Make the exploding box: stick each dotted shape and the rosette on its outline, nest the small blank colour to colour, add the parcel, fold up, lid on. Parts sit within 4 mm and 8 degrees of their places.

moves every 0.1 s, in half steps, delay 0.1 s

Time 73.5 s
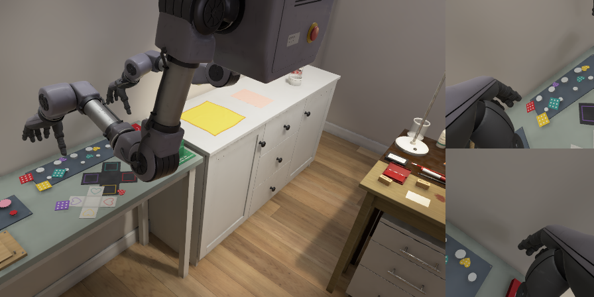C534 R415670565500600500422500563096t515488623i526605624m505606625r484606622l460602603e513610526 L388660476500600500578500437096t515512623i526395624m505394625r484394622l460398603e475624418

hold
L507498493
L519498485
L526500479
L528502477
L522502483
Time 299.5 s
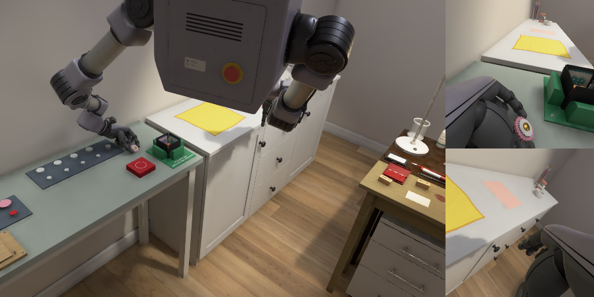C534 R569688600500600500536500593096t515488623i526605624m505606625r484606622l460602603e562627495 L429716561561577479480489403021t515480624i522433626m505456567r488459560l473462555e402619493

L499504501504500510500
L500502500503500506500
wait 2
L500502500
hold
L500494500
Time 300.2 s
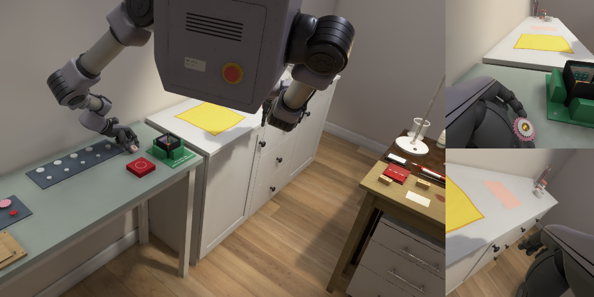C534 R569688600500600500536500593096t515488623i526605624m505606625r484606622l460602603e562627495 L428716562555582482481491402021t515480624i522433625m505456567r488459560l473462555e401618490

L501486499t500494499m500500501r500500501
L502482493499502499500
L506484483499504499500
L516480470496510496500
L523474454495516494500
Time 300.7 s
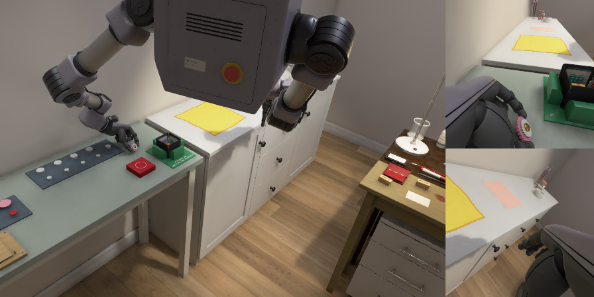C534 R569688600500600500536500593096t515488623i526605624m505606625r484606622l460602603e562627495 L429713560555581480479490403021t514480624i522433625m505456568r489459560l473462555e398615489

L527470443495520491500
L530474435493522490500
L533482429493524487500
L534490431493524487500
L530498435493522487500
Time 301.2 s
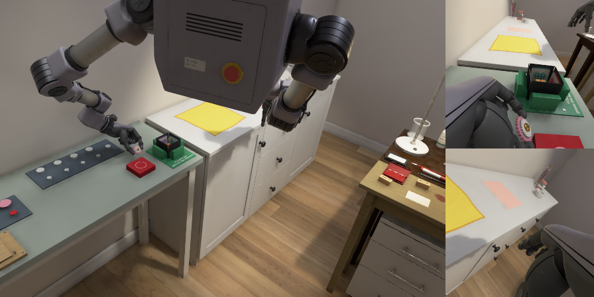C534 R569688600500600500536500593096t515488623i526605624m505606625r484606622l460602603e562627495 L436707545556576467462488408021t514480624i522433625m505456568r489459561l473462555e392609484

L528504439493520487500
L522506456496516490500
L514506474497510494500
L506504489t502493500
L502502496499502499500
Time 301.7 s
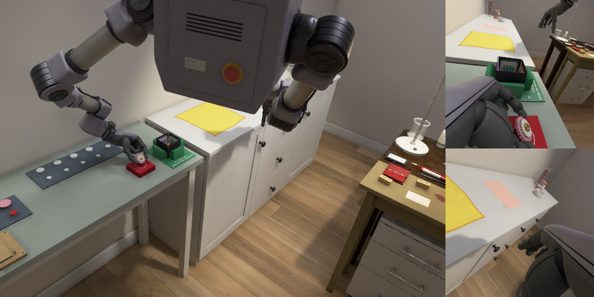C534 R569688600500600500536500593096t515488623i526605624m505606625r484606622l460602603e562627495 L442707531556570456448488416021t514480624i522433625m505456568r489459561l473462555e394611481

hold
hold
L499506501496500496500
L500512500492500491500
L501516499492500491500
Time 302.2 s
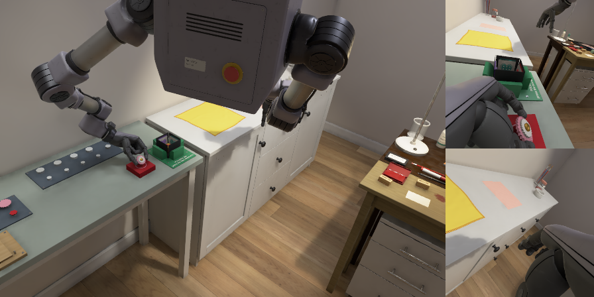C534 R568688600500600500536500593096t515488623i526605624m505606625r484606622l460602603e562627495 L442708531557568454447488416021t514480625i522433625m505456568r489459561l473462555e395612481

L501514499493500493500
L500510500
L500508500
hold
hold
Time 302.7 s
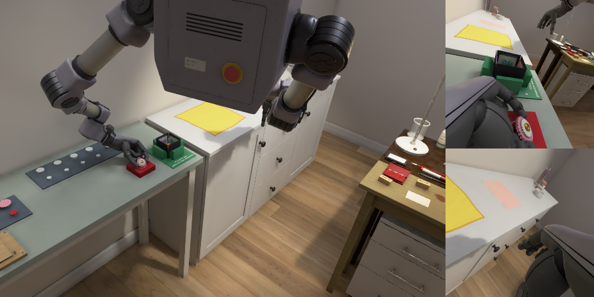C534 R569688600500600500536500593096t515488623i526605624m505606625r484606622l460602603e562627495 L443710530561563451446487417021t514480625i522433625m505456568r489459561l473462555e399617483

hold
Lt501497500i500503500
Lt499500500i500501500
Lt500501500i500499500
hold
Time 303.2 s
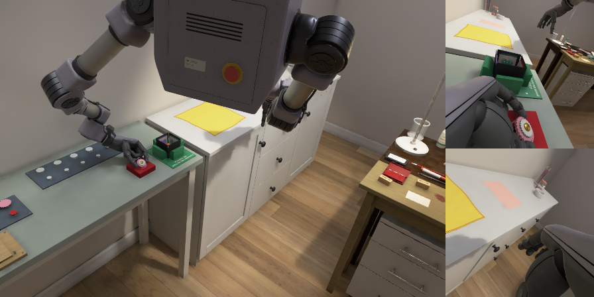C534 R569688600500600500536500593096t515488623i526605624m505606625r484606622l460602603e562627495 L443711530561563451446487417021t515481625i522433626m505456568r489459561l473462555e399617483

Lt500501500i500499500
Lt500501500i500499500
Lt500505500i500495500
Li501492500m500500503r500501503l500501502
Lt501502500m500500504r500501504l500501504
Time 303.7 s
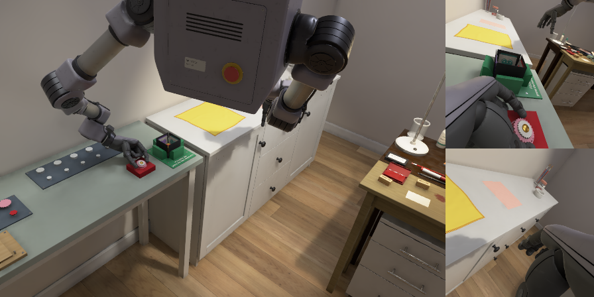C534 R569688600500600500536500593096t515488623i526605624m505606625r484606622l460602603e562627495 L442711530561563451446487417024t514483625i522431626m505456568r489459561l473462555e399617483

Lm500500505r500501504
Lt500498500r500500503l500500503
Lm500500502
L499496501501500501500m500500501
L499486501504500504500
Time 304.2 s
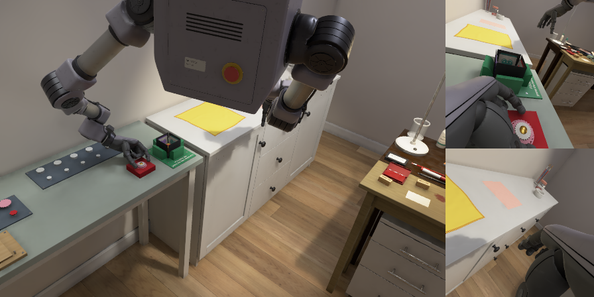C534 R569688600500600500536500593096t515488623i526605624m505606625r484606622l460602603e562627495 L442711530560563451446487417030t515484625i523423626m505456574r489460566l473462559e399617483

L499482499505500509500
L499484496507502513500t500500499
L498486491509502522500
L493484487514504536500
L492482483516504545500
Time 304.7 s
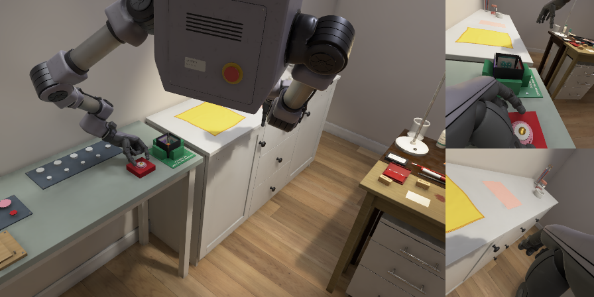C534 R569688600500600500536500593096t515488623i526605624m505606625r484606622l460602603e562627495 L441707529551573455447485417029t515484624i523423626m505456574r489460566l473462559e394611480

L494482484519504545500
L498486486518504543500
L496492484519506545500
L496496484519504545500
L495500488515502537500
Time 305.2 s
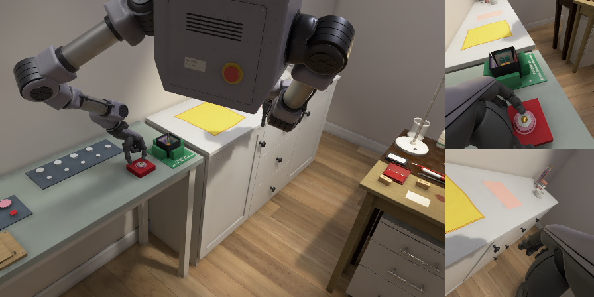C534 R569688600500600500536500593096t515488623i526605624m505606625r484606622l460602603e562627495 L439705526516593467450478416030t515484624i523423626m505456574r489460566l473462559e391603466

L495502491510502526500
L496502496505502514500
hold
hold
hold
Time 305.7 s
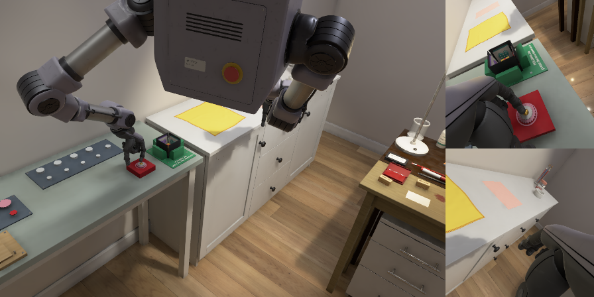C534 R569688600500600500536500593096t515488623i526605624m505606625r484606622l460602603e562627495 L437705525501596473453476415030t515484624i523423626m505456574r489460566l473462559e398607455

L501506499
L503512497
L503516497
L501514499
L499514496
Li500495501
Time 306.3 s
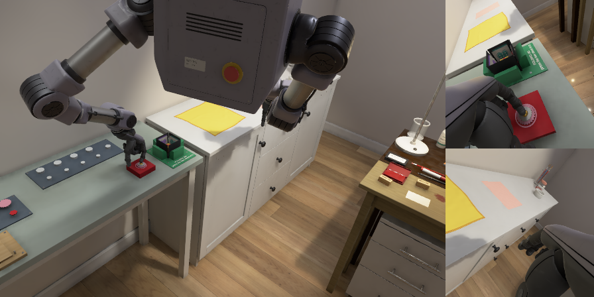C534 R568688600500600500536500593096t515488623i526605624m505606625r484606622l460602603e562627495 L438706525501596473453477415028t515484624i523427625m505456574r489460566l473462559e400609455

Li501494501
Li501492501
Li501491501
hold
L496510493i501490502
L497500494i501490502
L499494496499500501500i501489502
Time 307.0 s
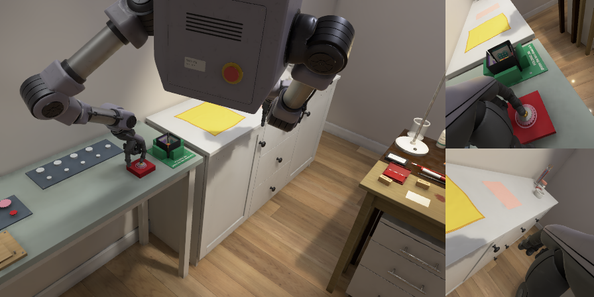C534 R568688600500600500536500593096t515488623i526605624m505606625r484606622l460602603e562627495 L438706525502596474453478415028t515484624i523427625m505456574r489460566l473462559e400609455

L505496506507500496500i501490501
L515502519519500491500i500496500
L519510523526500487500i500504499
L520518522528500486500i499506499
L512520513i499505499
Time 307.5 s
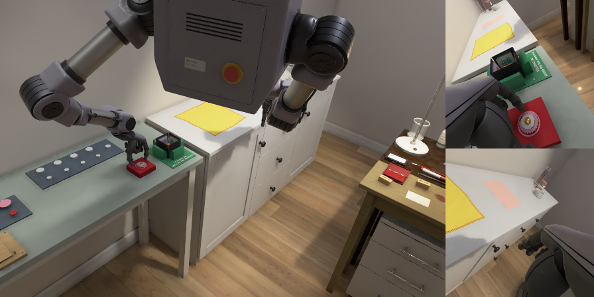C534 R569688600500600500536500593096t515488623i526605624m505606625r484606622l460602603e562627495 L440706528507598484452489413032t515484624i524417626m505456574r489460566l473462559e401610453

L505518506507500496500i500503500
L500512503
L499508499
hold
hold
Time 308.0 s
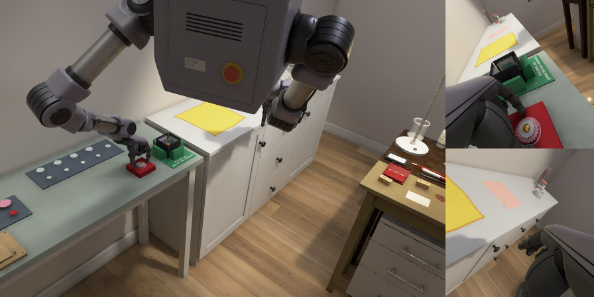C534 R569688600500600500536500593096t515488623i526605624m505606625r484606622l460602603e562627495 L442710530511599492451498413030t515484624i523423626m505456574r489460566l473462559e405613452

Lt501499500i500502500
Lt500496500i499505500
hold
Lt500496500i499505500
Lt500496500i499505500
Li499505500
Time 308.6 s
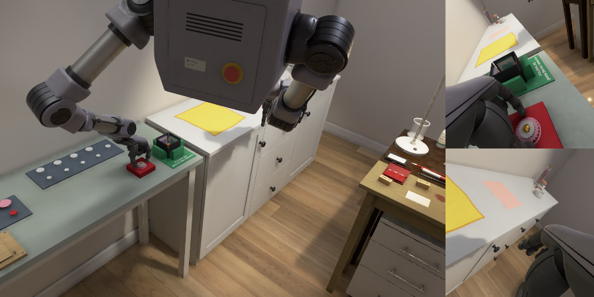C534 R569688600500600500536500593096t515488623i526605624m505606625r484606622l460602603e562627495 L442710530511599492451499413025t515481624i523426626m505456574r489460566l473462559e405613452

Lt500497500i499506500
Lt500496500i499506499
Lt500501500i499507499
Li499506500
Lt500498500i500502500
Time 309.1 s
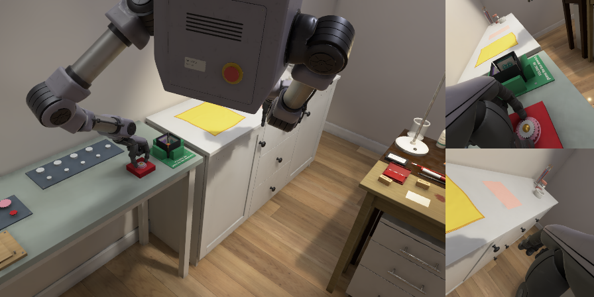C534 R569688600500600500536500593096t515488623i526605624m505606625r484606622l460602603e562627495 L442710530511599492451498413019t515478624i522433625m505456574r489460566l473462559e405613452

Lt501493499i500503499m500500498r500500498l500500498
Lm500500497r500500497
L499500499t501492499i500504499m500500497l500500497
L500496500t500494499m500500497r500500497
L500492500i499505499m500500497l500500498
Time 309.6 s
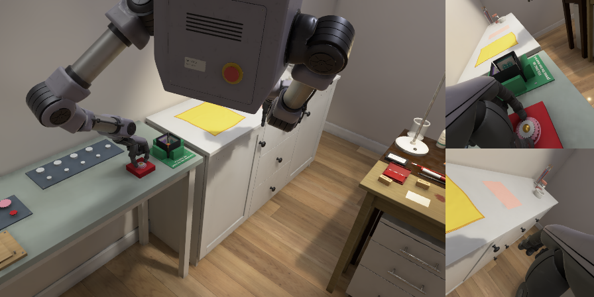C534 R569688600500600500536500593096t515488623i526605624m505606625r484606622l460602603e562627495 L442710530511599492451498413015t515475624i522434625m505456571r489460563l473462557e405613452

L500492500i500504499m500500497r500499498l500499498
Lt500498500r500499498
hold
Lt500502501i500497501m500500506r500501505l500501505
Lt500500501i500500501r500501506
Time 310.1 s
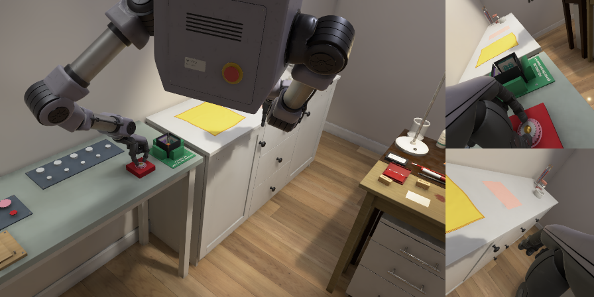C534 R569688600500600500536500593096t515488623i526605624m505606625r484606622l460602603e562627495 L442709530511599492451498413008t515471623i522439624m505456568r488459560l473461554e404612452

Lt500498501i500501501
Lt500496500m500500502
Lt500495500i500504500
Lt500495500i500504500
Lt500496500i500504500
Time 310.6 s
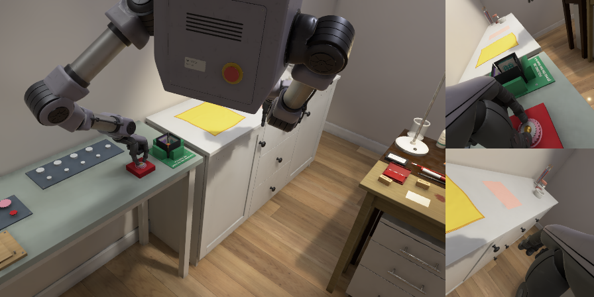C534 R569688600500600500536500593096t515488623i526605624m505606625r484606622l460602603e562627495 L442709530511599492451498413004t515468624i522441625m505457574r489460566l473463560e404612452

Lt500496500i500504500
Lt500495500i500505500
Lt500497499i500503499
L500498500t501495498i500505498m500500497r500500497l500500498
L500490500
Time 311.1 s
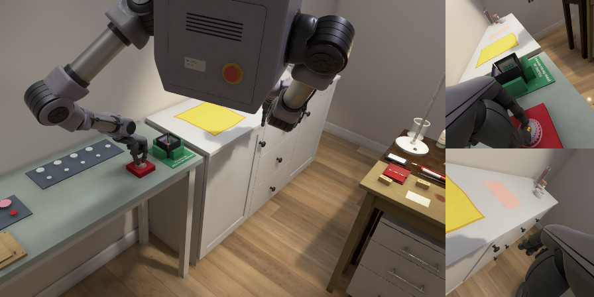C534 R569688600500600500536500593096t515488623i526605624m505606625r484606622l460602603e562627495 L442709530511599492451498413000t515465625i521443626m505457574r489460566l473463560e404612452

L501482499503504503500m500500497r500500497l500500497
L502482496507512507500m500500497r500500497
L505484493511520512500
L505484493514524515500t500495499m500500497r500499498l500499498
L504486496511518512500
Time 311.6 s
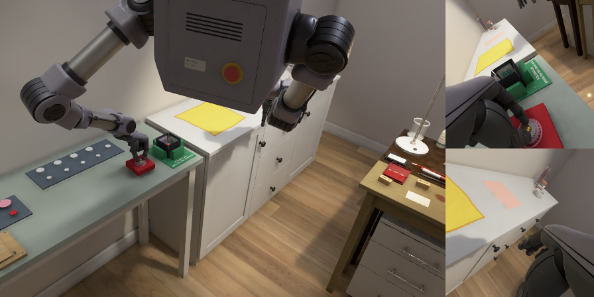C534 R569688600500600500536500593096t515488623i526605624m505606625r484606622l460602603e562627495 L442705529506600495445499417001t515466624i521443626m505457570r489460561l473463556e402610450

L503492497505510506500
hold
hold
Li500504498r500500499l500500499
Lt501499499i500498500m500500502
Lt500514502i502483503m500502517r500500501
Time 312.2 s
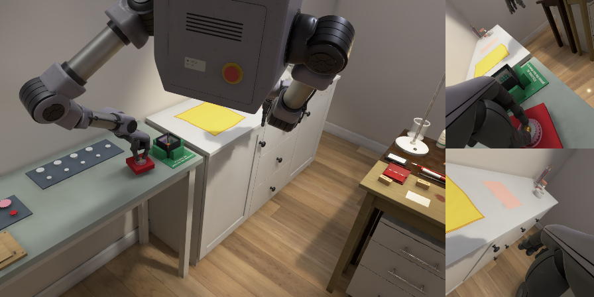C534 R569688600500600500536500593096t515488623i526605624m505606625r484606622l460602603e562627495 L443703529500600500438500422001t515466625i521443626m505457568r488459560l473462555e403609449

Lt500529502i503464502m500481545r500500503l500500502
Lt500539501i504458499m500448554r500501505l500501504
Lt500535497m500441540r500501505l500501505
Li502484496m500454514
Lm500478500l500500502
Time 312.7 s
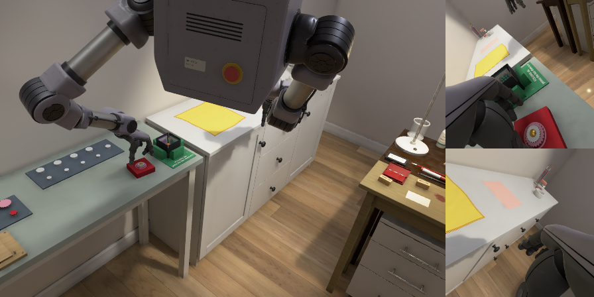C534 R569688600500600500536500593096t515488623i526605624m505606625r484606622l460602603e562627495 L443703529500600500438500422079t515502626i525401626m505416625r489460564l473462558e402609449

hold
hold
hold
hold
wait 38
L499510499500512500500t500497501i500499500m500503500
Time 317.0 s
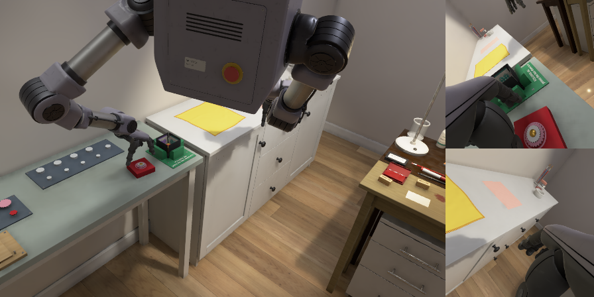C534 R569688600500600500536500593096t515488623i526605624m505606625r484606622l460602603e562627495 L443703529500600500438500422096t515512623i526398626m505394625r489460566l473462559e402609449

L499520499500522500500
L499530501500524500500m500503500
L500534500500520500500
L501536499500512500500
L500532500
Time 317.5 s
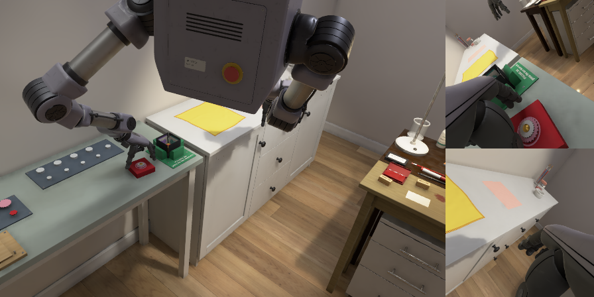C534 R569688600500600500536500593096t515488623i526605624m505606625r484606622l460602603e562627495 L442709529500600500427500432096t515509624i526397625m505397625r489460566l473462559e402611453

L500526500
L500520500
hold
hold
hold
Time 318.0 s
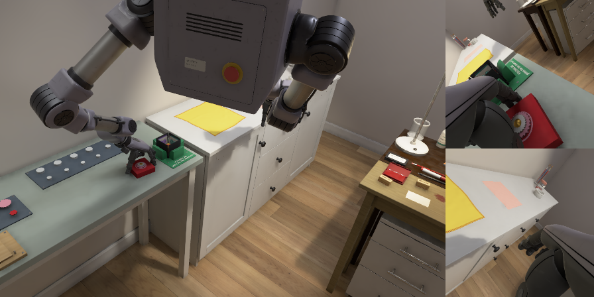C534 R569688600500600500536500593096t515488623i526605624m505606625r484606622l460602603e562627495 L442715529500600500426500433096t515509624i526397625m505397625r489460566l473462559e405615454

L500500500t500496500i500503500m500504500
Lt500495500i500504500m500505500
Lt500495500i500504500m500505500
Lt500495500i500504500m500505500
Lt500495500i500505500m500505500
Lt500495500m500505500
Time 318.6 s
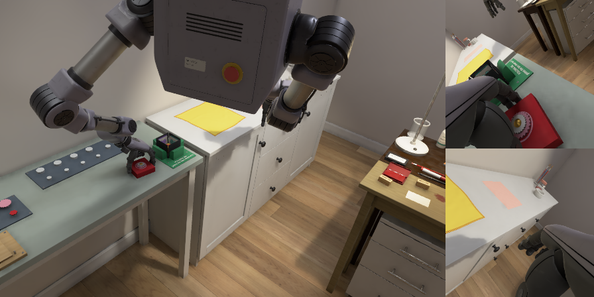C534 R569688600500600500536500593096t515488623i526605624m505606625r484606622l460602603e562627495 L442715529500600500426500433084t515502624i525403626m505404625r489460566l473462559e405615454

Lt500495500i500504500m500505500
Lt500499500i500505500m500501500
Lt500498500i500501500
Lt500493501i500501500m500502500r500500499l500500499
Lt500487501i500503501m500505500r500500497l500500497
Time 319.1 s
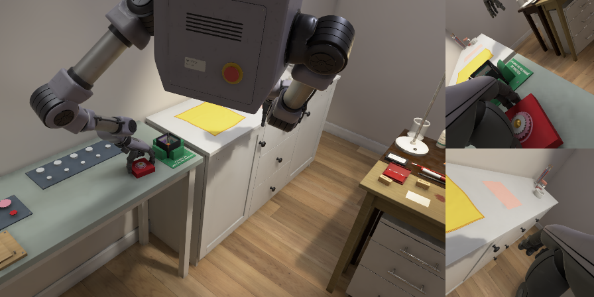C534 R569688600500600500536500593096t515488623i526605624m505606625r484606622l460602603e562627495 L442715529500600500426500433079t515500624i525407625m505407625r489460566l473462559e405615454

Lt501486501i500505501m500506500
Li500506501r500500497
Lm500507500r500500497l500500498
Li500506500l500500498
Lr500500497l500500498
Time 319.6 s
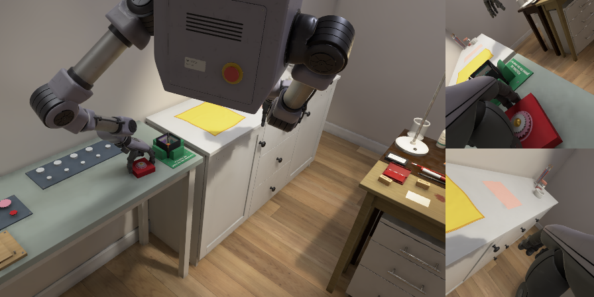C534 R569688600500600500536500593096t515488623i526605624m505606625r484606622l460602603e562627495 L442715529500600500426500433076t515497625i525407626m505407625r489460561l473462556e405615454

Lr500499497l500500498
L500496500
L500488500t500488500r500499497l500499498
L500478500
L499470499
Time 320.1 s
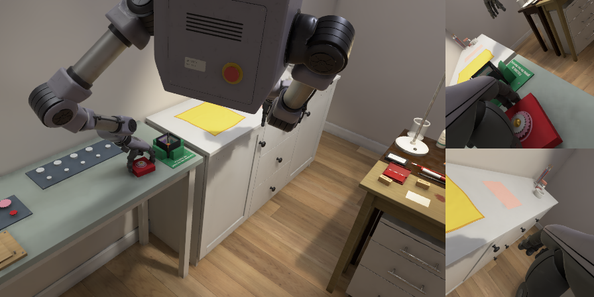C534 R569688600500600500536500593096t515488623i526605624m505606625r484606622l460602603e562627495 L443713529500600500426500433076t515498625i525407625m505407625r488459557l473462553e405614454

L503456506r500499499l500499499
L508444517499498499500
L522436539500496497500
L538436563500492494500r500499500l500499499
L553438584500488492500
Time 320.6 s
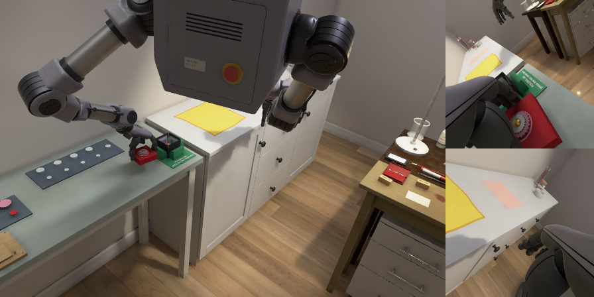C534 R568688600500600500536500593096t515488623i526605624m505606625r484606622l460602603e562627495 L445700534501600500427501432076t515498624i525407625m505407625r488458556l472461552e398608456

L558444596500488489500
L558458599500488489500
L555484593502488490500
L546508574500490492500
L534522552500492494500
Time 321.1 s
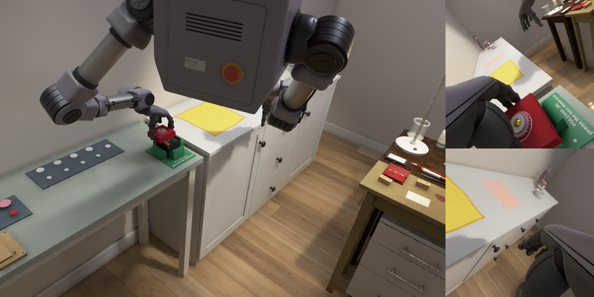C534 R568688600500600500536500593096t515488623i526605624m505606625r484606622l460602603e562627495 L460691557510599501435507424076t515498624i525407625m505407625r488457556l472460551e405620467

L516522526
L505514509501498499500
Lt502488501
hold
hold
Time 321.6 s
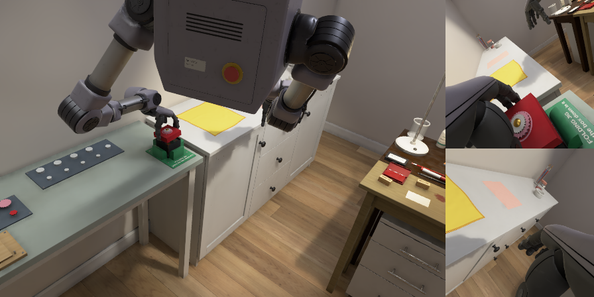C534 R568688600500600500536500593096t515488623i526605624m505606625r484606622l460602603e562627495 L463694563512599501437509423076t515498625i525407625m505407625r488457556l472460551e415628470

L499508499
L499516499500498500500
L499516499
L500510500
L503504500
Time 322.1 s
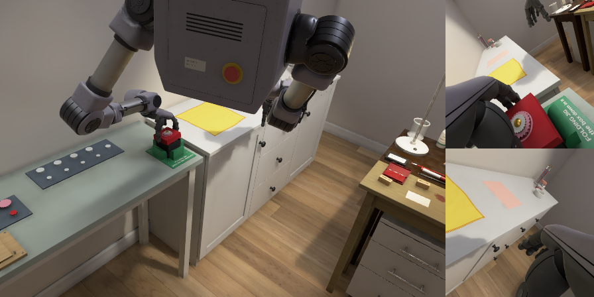C534 R569688600500600500536500593096t515488623i526605624m505606625r484606622l460602603e562627495 L463697562512599501438509422076t516498625i525407625m505407625r488457556l472460551e416629470

L508502500
L510500502500500503500t500488500
L507500502500500506500
L507504502500500511500
L506506500498500515500
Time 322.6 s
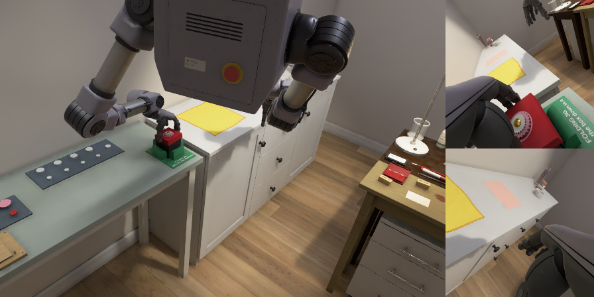C534 R569688600500600500536500593096t515488623i526605624m505606625r484606622l460602603e562627495 L464697562509600501438507422076t515498625i525407625m505407625r488457556l472460551e419630470

L506508500498500515500
L501508499500500511500
L499514499500500506500
L497518500
L499518501
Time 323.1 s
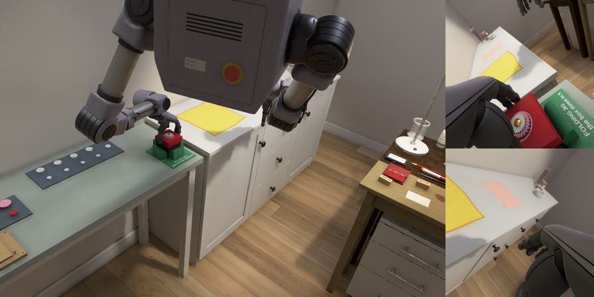C534 R569688600500600500536500593096t515488623i526605624m505606625r484606622l460602603e562627495 L465700562500600500437500422076t515498625i525407625m505407625r488457556l472460551e426634469

L500514500
L499510499
L500508500
L500504500
hold
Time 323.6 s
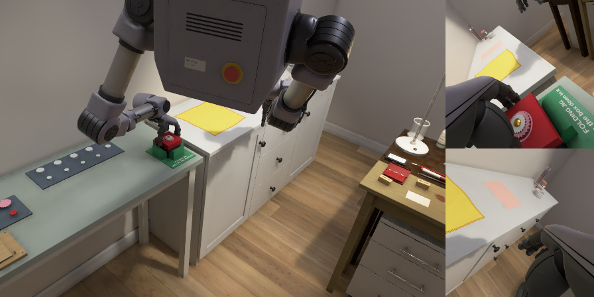C534 R569688600500600500536500593096t515488623i526605624m505606625r484606622l460602603e562627495 L464703562500600500437500422076t515498625i525407625m505407625r488457556l472460551e427635469

hold
L500500500t500494500i500503500m500503500
L500496500t500501500i500501500m500501500
L500488500i500499500m500499500
L499478499
L499462499t500500501i500498500m500498500
L500448500t500501500
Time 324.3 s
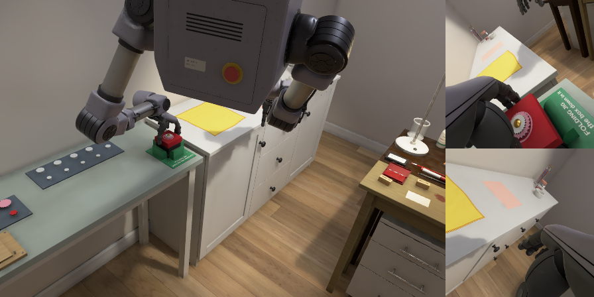C534 R569688600500600500536500593096t515488623i526605624m505606625r484606622l460602603e562627495 L464700562500600500437500422080t515500624i525406625m505406625r488457556l472460551e426634469

L500434503t500505500i500495500m500495500
L500428500t500506500i501495500m500495500r500502504l500501504
L499430499r500503506
L500438500m500498500r500503507l500501504
L501462501r500501506l500501504
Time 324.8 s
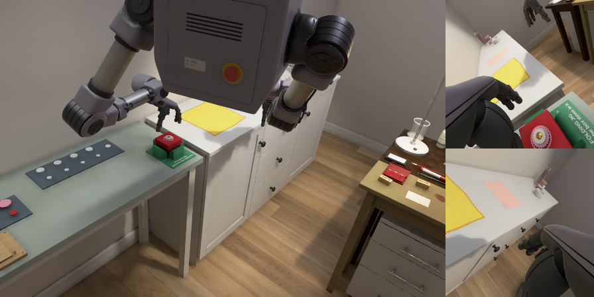C534 R569688600500600500536500593096t515488623i526605624m505606625r484606622l460602603e562627495 L464683562500600501437500422092t514507625i525400625m505401625r489460560l473461554e418630469

Lr500500504l500501504
Ll500501504
Lr500500501
hold
hold
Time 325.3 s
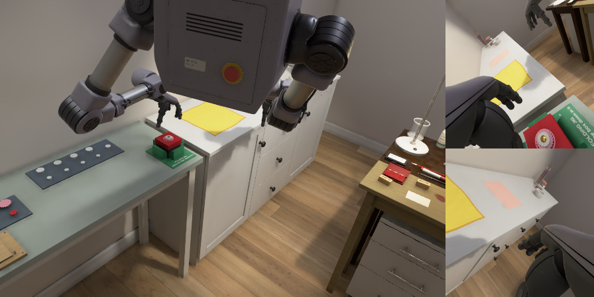C534 R569688600500600500536500593096t515488623i526605624m505606625r484606622l460602603e562627495 L464680562500600500437500422092t515507625i525400625m505400625r489460565l473462559e415628470

hold
hold
hold
hold
hold
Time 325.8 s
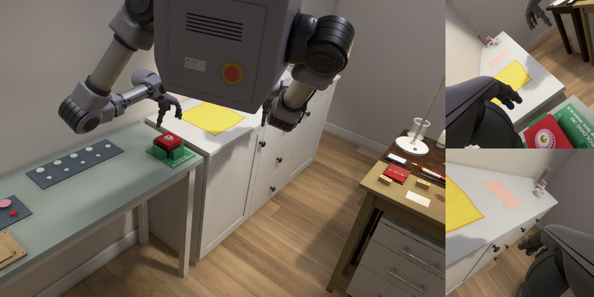C534 R569688600500600500536500593096t515488623i526605624m505606625r484606622l460602603e562627495 L465680562500600500437500422092t515507625i525400625m505400625r489460566l473462560e415628471

done
